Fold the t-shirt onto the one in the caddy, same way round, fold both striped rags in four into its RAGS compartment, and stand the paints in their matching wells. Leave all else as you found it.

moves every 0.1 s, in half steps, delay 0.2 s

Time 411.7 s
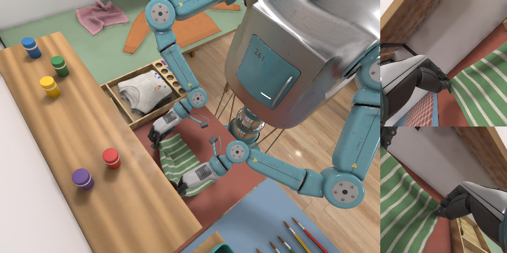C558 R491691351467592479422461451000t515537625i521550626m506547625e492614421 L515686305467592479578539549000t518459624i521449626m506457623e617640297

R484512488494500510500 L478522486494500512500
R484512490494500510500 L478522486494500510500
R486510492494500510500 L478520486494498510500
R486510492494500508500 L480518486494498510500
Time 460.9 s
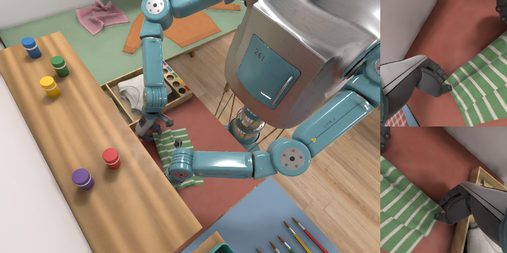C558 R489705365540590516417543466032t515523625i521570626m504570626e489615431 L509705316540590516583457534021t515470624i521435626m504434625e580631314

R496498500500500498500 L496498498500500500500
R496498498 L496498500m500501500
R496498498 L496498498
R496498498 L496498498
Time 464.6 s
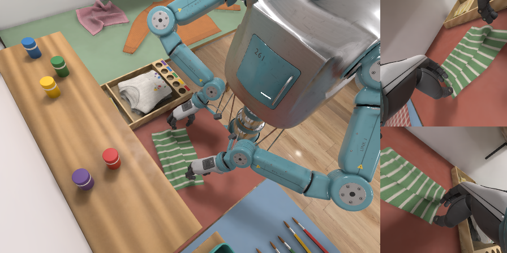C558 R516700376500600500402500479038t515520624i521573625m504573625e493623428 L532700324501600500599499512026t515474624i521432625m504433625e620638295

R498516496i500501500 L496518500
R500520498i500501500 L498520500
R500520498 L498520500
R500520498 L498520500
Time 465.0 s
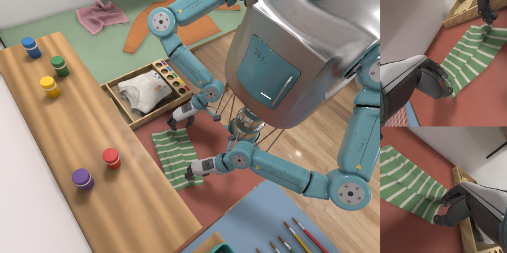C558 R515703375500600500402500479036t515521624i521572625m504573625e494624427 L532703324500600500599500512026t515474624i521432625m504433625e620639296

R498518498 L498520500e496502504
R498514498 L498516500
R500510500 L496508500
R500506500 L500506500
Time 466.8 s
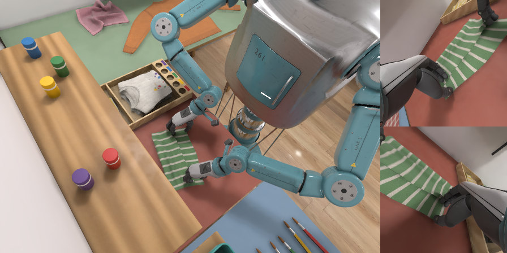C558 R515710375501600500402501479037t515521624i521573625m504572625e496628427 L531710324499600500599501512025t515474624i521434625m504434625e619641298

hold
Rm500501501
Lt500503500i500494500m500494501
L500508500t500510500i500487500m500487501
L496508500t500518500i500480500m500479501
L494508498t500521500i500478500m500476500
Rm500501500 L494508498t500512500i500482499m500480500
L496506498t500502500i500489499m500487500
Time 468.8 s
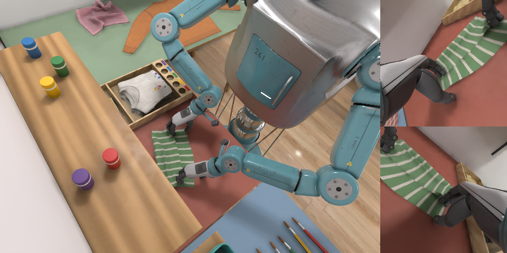C558 R515710375501600500402501479037t515521624i521573625m504573625e496628427 L527710324498600500599502512060t515491624i521417625m504414625e616642299

L504510498i500499500m500502501
Li500498500
L504510498502500496500t500497500i500503499m500504500
R500500500500500500500 L504504498t500491501i500509500m500509500
R500498500498498502500 L502498498502502496500t500487501i500512500m500513500
L500492500500504498500t500489500i500512500m500513500
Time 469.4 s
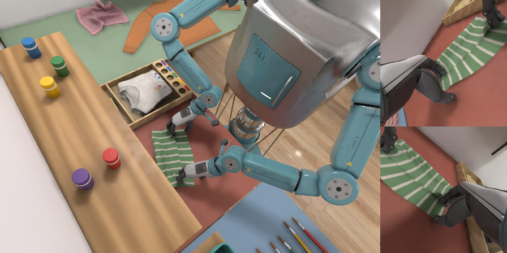C558 R515710375500600500402501479037t515521624i521573625m504573625e496628427 L527710324498600500599502512059t515490624i521418626m504415626e616642299

R498496500500500502500 L496490500500504500500t500490500i500505500m500507500
L494492498500504500500t500496500i500504500m500506500
R500496498500500502500m500499499 L494494498500504502500t500496500i500502500
L494498498500504502500t500496499i500505499m500504499
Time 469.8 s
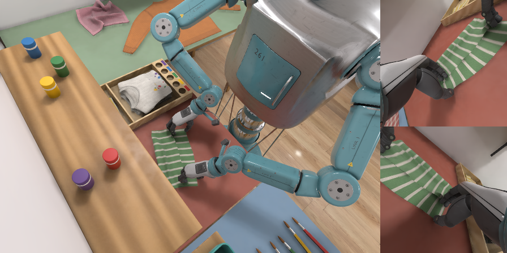C558 R515710375499600500402499478037t515521624i521573625m504574626e496628427 L527709324499600500599502510032t515477625i521431625m504429626e616641298

R500498500 L494500498500504502500t500498500i500501500m500501500
R500498500498500502500 L492500498500504502500
L490498498500506502500
R500500500 L492498498
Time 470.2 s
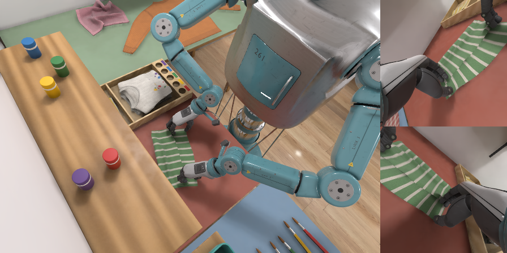C558 R515709375498600500402498478037t515521624i521573625m504572625e496628427 L525708323497600500600503507024t515473624i521434625m504434625e616640298

L494500498500504502500
L494502498
L496504498500504500500
L498508500
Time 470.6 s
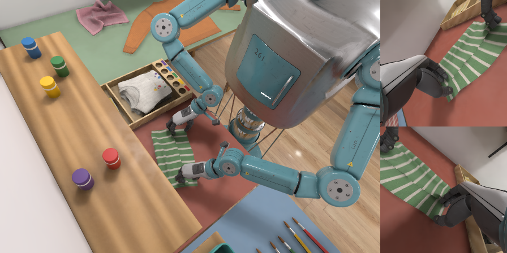C558 R515709375497600499402497478037t515521624i521573625m504572625e496628427 L524708323496600500600504504025t515473625i521433625m504433626e615639297

R498502500 L498512500
hold
L500504500
hold
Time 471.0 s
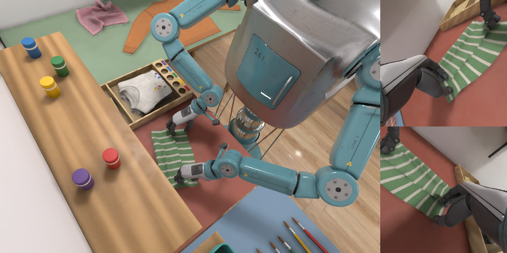C558 R515709375497600499402497478037t515521624i521573625m504572625e496628427 L523709323496600500600504502025t515473625i521433625m504433626e614639298

hold
Lt500500499
hold
L502502500
Lm500500499
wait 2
R500502498 L500502500
R500504498 L500504500t500501501
R500506500 L500506500
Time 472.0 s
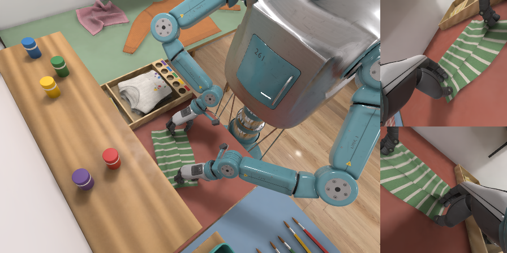C558 R515709375497600499402497478037t515521624i521573625m504572625e496628427 L523710323496600500600504502025t515473624i521433625m504433625e614640298

R500508500
R500508500
R500508500t500500501
L500508500
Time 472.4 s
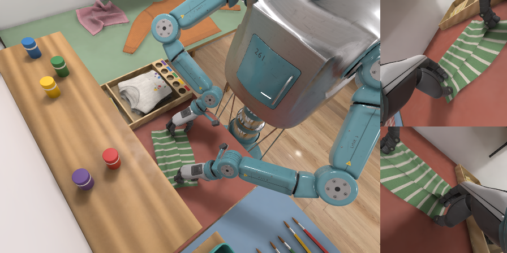C558 R515710374497600499402497478037t515521624i521573625m504572625e496628427 L523710323496600500600504502025t515473624i521433625m504433625e614640298

Rt501499501
Rt502499501
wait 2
Lt501507500i500495500m500495500
Rt502498500 L498508498t501514500i500489500m500489501
L494508498500500498500t501521499i500485500m500485500
Rt503498500 L494508500t501522499
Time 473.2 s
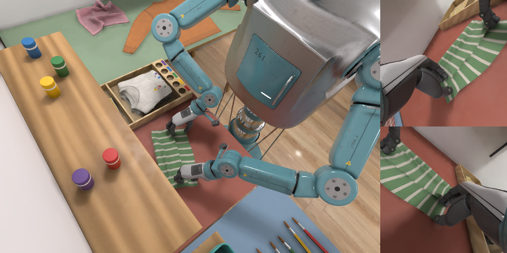C558 R515710374498600499402498478036t514522625i521573625m504572625e496628427 L523710323496600500600504502026t515473624i521432625m504432625e613640298

L496508500502500496500t501518499m500493500
L496508500t500513499m500496500
L494508500500500498500t500506500i500501500m500499500
L494508500t500492501i500503500m500501500
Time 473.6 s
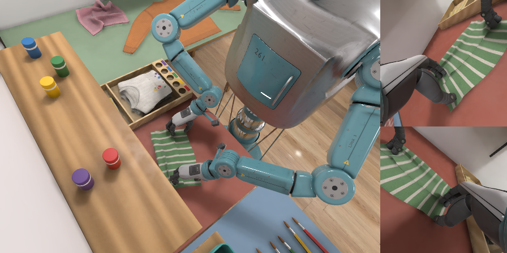C558 R515710374498600499402498478037t515521624i521573625m504572625e496628427 L521710323498600501600502502059t516492623i521418625m504419625e611639298

Rt503498501 L494508498t500482500i500507499m500503500
L494508498t501474499i500511499m500506500
L494510498i500510499m500506500
L494510500t500488499m500506500
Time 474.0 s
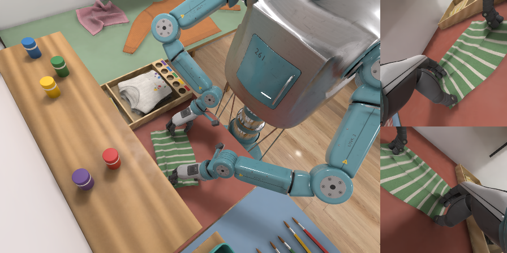C558 R515710375498600499402498478037t515521624i521573625m504572625e496628427 L520710323498600501600502502057t515492624i521422625m504420624e610639299

Lt500497500i500504500m500505500
L500508500t499502500
Lt499503501m500503501
hold
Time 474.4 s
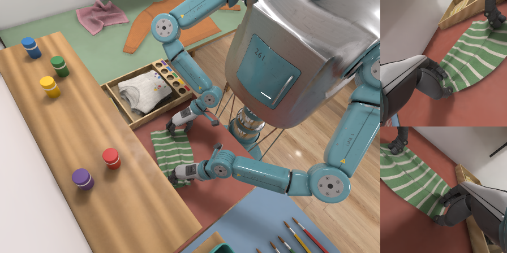C558 R515710375498600499402498478037t515521624i521573625m504572625e496628427 L519710323498600500600502502029t516473623i521431624m504428624e609639299

Lt500503501
Rt504497500 Li500500501
Lt500503501
L504508498500498504500m500501501
Rt503498501 L506506498500498516500
L508506500498500524500m500501500
Rt502498501 L508506500499500528500i500501500m500501500
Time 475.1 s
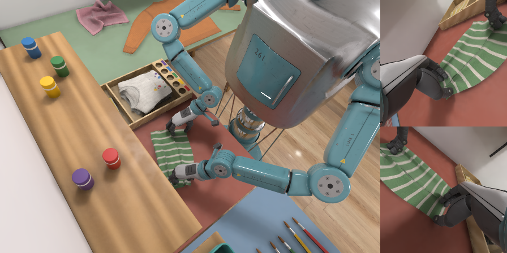C558 R515710375498600499402498478037t516520624i521573625m504572625e496628427 L518710323497600500600503502029t515476624i521433625m504431625e609639299

Rt502498501 L508506498500500522500m500501500
Lt500506501i500493500m500494500
L500510498500500504500t500514501i500487500m500488500
Lt500519501i500485500m500486500
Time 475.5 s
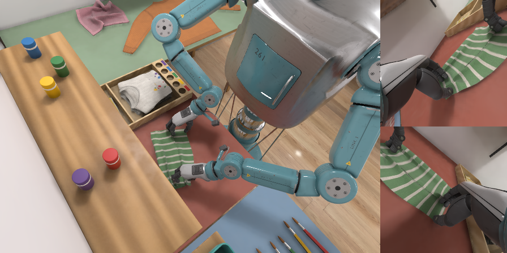C558 R515710375498600499402498478037t516521624i521573625m504572625e496628427 L519709323480598500598520502028t515475624i521433625m504432625e618644301

Rt501498500 Lt499521500
Lt500521500i500496500
Lt500512500i500501500m500501500
L508514498t500493501i500507500m500507500
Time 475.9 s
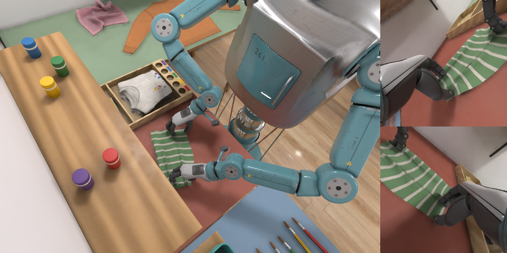C558 R515710375498600499402498478037t516521625i521573625m504572625e496628427 L519708323478597500597522502049t515482624i521418625m504418625e618644301

L510512498t500490501i500512500m500512500
L510510498t500490500i500512500m500512500
L506508500t500490500i500513500m500512500
Rt501498501 L504506500i500505500m500505500
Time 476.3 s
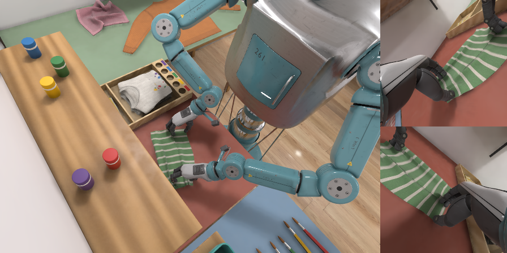C558 R515710374498600499402498478037t516521624i521573625m504572625e496628427 L520708323479598500598521502042t515481625i521424626m504424625e619644301

L504504500t500494499i500505499m500502499
L504504498t500501500i500503500m500503500
L504504498t500497500i500504500m500505500
L504502500t501493498i500506498m500503499
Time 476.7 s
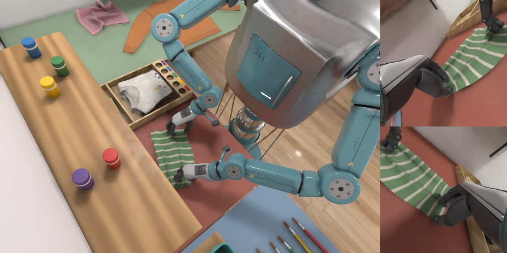C558 R515710374498600499402498478037t515521625i521573625m504572625e496628427 L521709323478598500598522502022t515471624i521435625m504434625e620644301

Lt500501501i500501500m500502500
Lt500499500i500502500m500501500
Rt501498500 Lt500492498i500507499m500504499
Lt500499500i500501500m500501500
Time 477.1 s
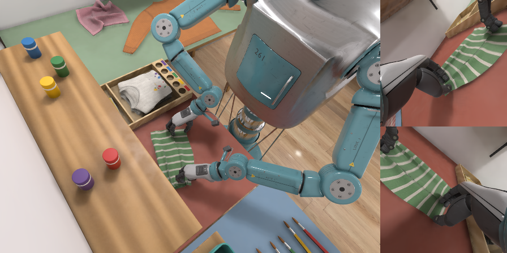C558 R515710374498600499402498478037t515521625i521573625m504572625e496628427 L522709323478598500598522502013t516466623i521440624m504438625e621645301

L498504500500500492500t499503501i500497500m500499500
L496506500500500482500i500495501m500498501
L494508498502500476500
L494512498501500474500t500504501
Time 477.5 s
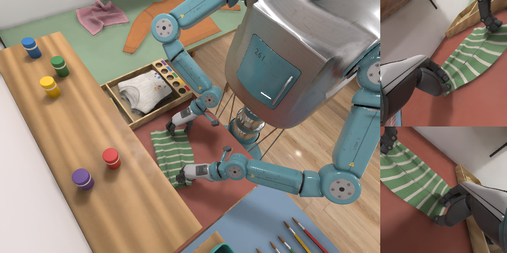C558 R515710374498600499402498478037t515521624i521573625m504572625e496628427 L522710323480598500598520502009t516464623i521441625m504439625e620644301

L498510498500500480500
Lt500505501
L502508500
Lt499505501i500499500
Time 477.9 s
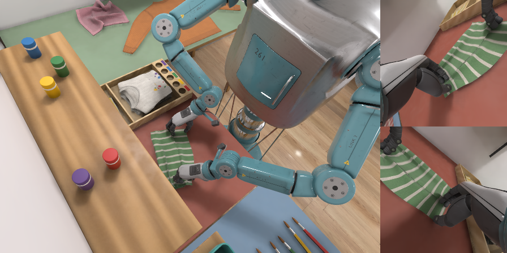C558 R515710374498600499402498478037t515520624i521573625m504572625e496628427 L521710323496600500600504502013t515466624i521439625m504438625e612640299

R500508502
Rt501499501 Lt499504501
Ri500499500 Lt500505502
Rt500504500i500495500m500495500 Lt500498501i500504500m500505500
R500508502502500500500t500505500 Lt500496500
R498508502502500498500t500506500i500495500 Lt500495500i500504500m500505500
Ri500495500m500495500 Lt500495500i500504500m500505500
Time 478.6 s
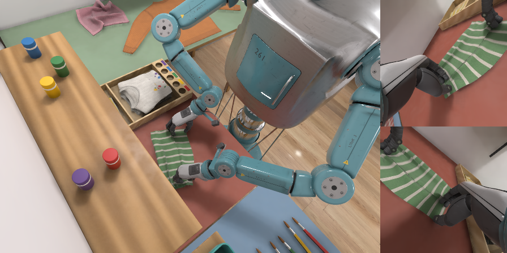C558 R515710374498600499402498478035t515521625i521571625m504572625e496628427 L521710323497600500600503502014t515467624i521439625m504439625e612640299

R498506502t500505500i500495500 Lt500496500i500504500m500505500
R498506502t500506500i500495500m500495500 Lt500496500i500505500m500505500
Rt500506500i500495500m500495500 Lt500495500i500505500m500505500
Rt500506500i500495500m500495500 Lt500499500i500505500m500506500
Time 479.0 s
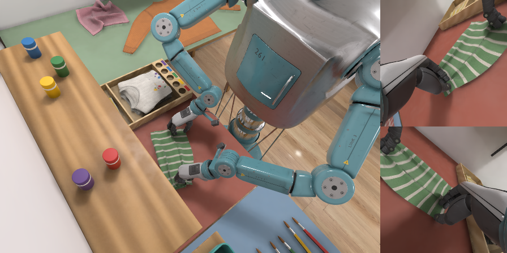C558 R515710375499600499402499478025t515526625i521565625m504565625e496628427 L521710323497600500600503502003t515463625i521444625m504445625e612640299

Rt500506500i500494500m500495500 Li500506499m500506499
Rt500506500i500494500m500495500 L502510498i500507498m500501499
Rt500506500i500494500m500495500 Lt501484495i499508496m500504497
Rt500506500i500494500m500495500 Lt503473490i498514494m501507496
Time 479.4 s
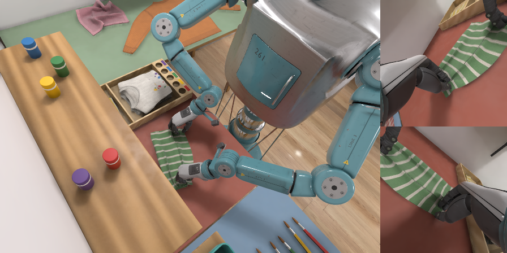C558 R515710375499600499402499478013t515531625i521559626m504559625e496628427 L521710323496600500600504502000t515463625i522448626m504449626e612640299

Rt500507499i500494499m500495500 Lt504466485i497519490m501510494
Rt500507499i500493498m500495500 L502508498m501510495
Rt500507500m500495500
Rt500502500i500498500m500495500
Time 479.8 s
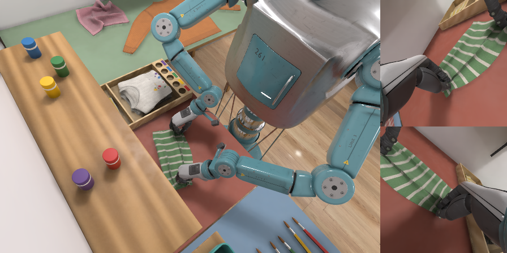C558 R515710375499600499402499478000t515537625i521552626m504553625e496628427 L521710323497600500600503502000t515462625i522448626m505450625e612640299

Rt501510497i499493498m500497499
Rt502522491i498485494m501493496 L502510500
Rt504532485i497479490m501491494
Rt504533485i496479490m501490494
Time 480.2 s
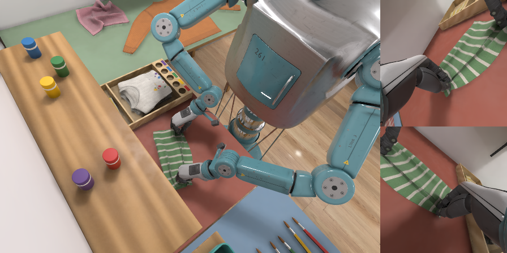C558 R515710374499600499402499478000t515538626i522551626m504549626e496628427 L521710323497600500600503502000t515461625i522448626m505450625e612640299

Ri496480490
hold
hold
hold
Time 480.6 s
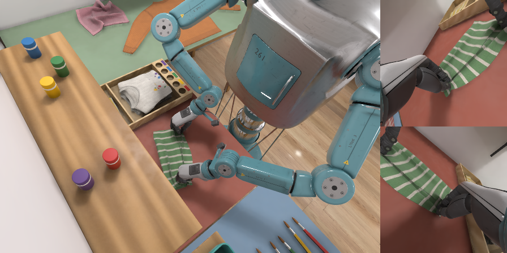C558 R515710375499600499402499478000t515540625i522550625m506550626e496628427 L521710323497600500600503502000t515461625i522448626m505450625e612640299

R498500500 L502504500
R498494500500502500500 L502498500500498498500
R498484500 L500488498
R500476500500502502500 L500478498500496498500i497519491
R500472500 L498472500
R498470500500502500500 L498470500500496498500
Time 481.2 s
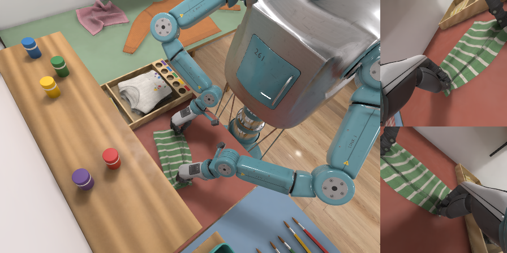C558 R515708374499600499402499479000t515540625i521550625m506550626e496628427 L521709323498600500600502503000t514461625i522449625m505449626e612639298

R496470498 L498470500500494498500
R496470498e490480496 L498470500502494500500
R494470498502500500500 L498470498502494500500
R492470496 L498472496500492498500
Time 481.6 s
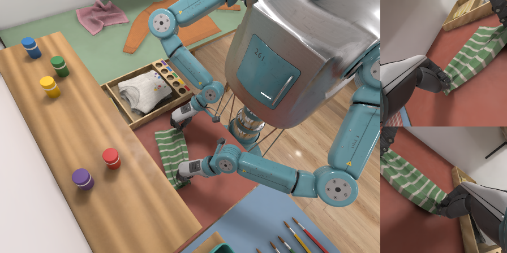C558 R514702374498600499402498480000t515540625i521550625m506550626e494625428 L521702323499600500600501506000t514461625i522449626m505449626e612638297

R490472496500498498500 L496470498500492498500
R488472496 L494470498500492500500
R488472494 L494472496500492500500
R486472492502498500500 L494474494500492500500
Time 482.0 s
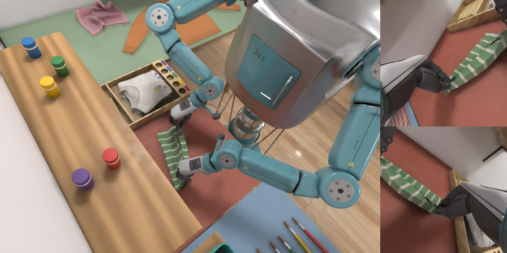C558 R513696374499600500402499480000t515540625i521550625m506550626e492621428 L521696323500600501599500512000t514461625i522449626m505449626e611636296

R482472492 L492472494500492498500
R482472492 L492472494500492498500
R482474492500498498500e492476504 L492474494500494500500
R484478494e492476504 L494478494500494500500
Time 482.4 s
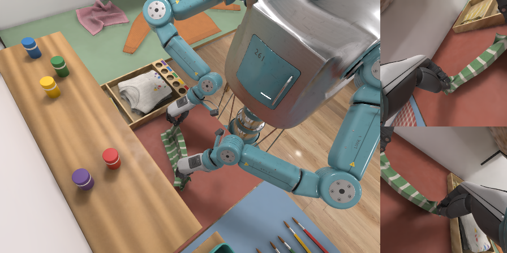C558 R509689372499600500402499478000t515540625i521550625m506550626e490617430 L519690321500600501598500518000t514461625i522449626m505449626e610635295

R486484494 L494484496
R490490496 L496488496500496500500
R494494498
hold
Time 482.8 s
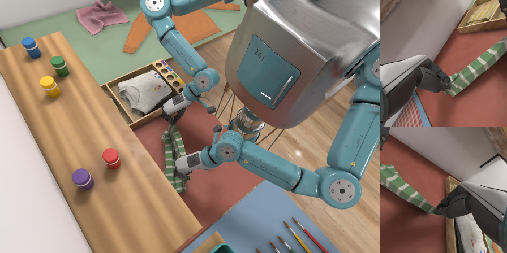C558 R506685371500600500403500478000t515540625i521550625m506550626e488612431 L518685320500600501598500522000t514461625i522449626m505449626e608633295

L500500500
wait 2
R498494498500498500500 L498494498
R496488496498496502500 L498488498500498500500
R492480494498496502500 L500480496498496502500e498488492
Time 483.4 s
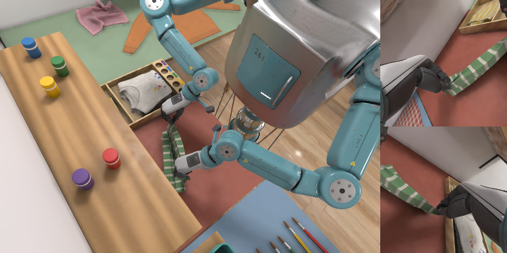C558 R505684371500600500403500478000t515540625i521550625m506550626e488612431 L518684320500600501597500523000t514461625i522449626m505449626e608633295

R488474492500494502500 L500474496498494502500
R486470490500492502500 L500468492500492502500
R486466488500492502500 L498464492500492502500
R486466488500492502500 L498464492498492502500
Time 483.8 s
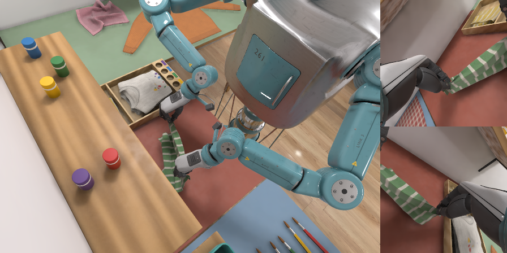C558 R504680369499600500403499474000t515540625i521550625m506550626e487609432 L517680319499600500597501526000t514461625i522449626m505449626e608631294

R486464488498492502500e494470504 L498464492498494502500
R486464488498492502500 L498464492500494502500
R486464488498492502500 L498464492500492502500
R486466488500492502500 L498466492498492502500
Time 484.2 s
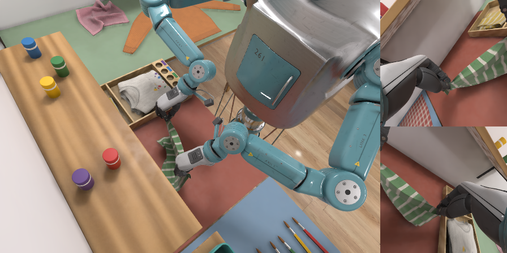C558 R500672367497600499405497469000t515540625i521550625m506550626e486604433 L517673318498600499595503531000t514461625i522449626m505449626e607629292

R486466488500492502500 L498464492498492502500
R486464486498494504500 L498464492498492504500
R488464486498494504500i497480490 L498466492498494504500
R488466486498494504500 L498466490498494504500
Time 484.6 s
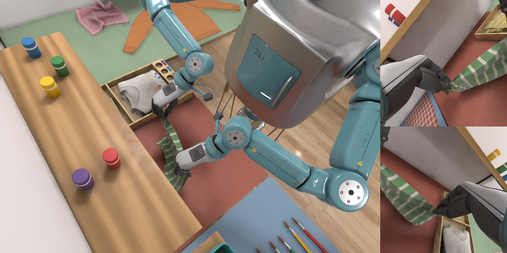C558 R497665364496600498407495463000t515540625i521550625m506550626e485599434 L516665316496600498593504536000t514461625i522449626m505449626e606626291

R486466486498494504500e498474502 L498464490498492504500
R486466486498492504500 L498464490498492504500
R486464486498492504500 L498466492498494504500
R488464486498494504500 L496466492498494504500
